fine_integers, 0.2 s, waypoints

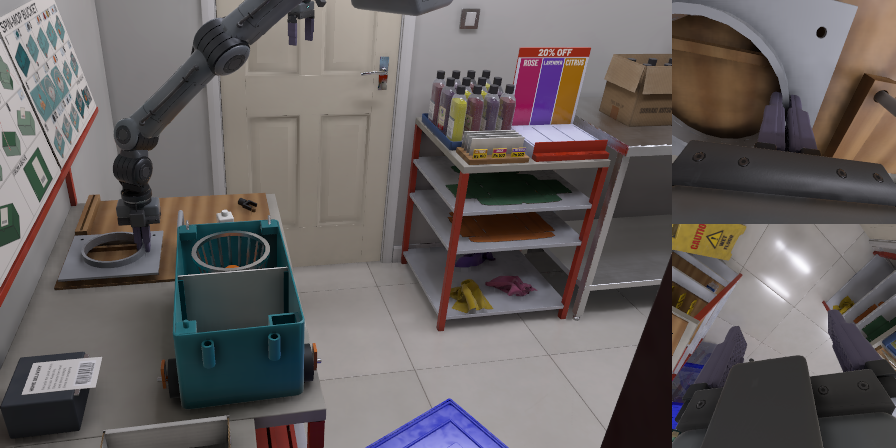R 502 -329 389, 0 0 -100, 0 -100 0, 94. L 405 557 38, 1 -1 -100, -77 -64 0, 7. Base. Camera -586 1430 795, 41 -78 -48, -88 -48 4
50161,-32871,38854,31413,-17,-10,9400,40501,55668,3818,28443,-13236,159,692,0,0,0

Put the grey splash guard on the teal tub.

50161,-32876,38861,31413,-16,-10,9400,40307,55711,6218,28462,-13239,140,24,4,23,-2
